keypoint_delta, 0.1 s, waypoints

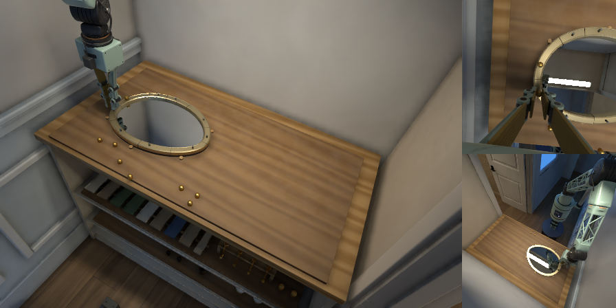R -364 739 906, 0 100 0, 87 0 -49, 15. Base. Camera 817, 8 73 68, 99 -10 0

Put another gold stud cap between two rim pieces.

R500507502505500496495500501 B500500500
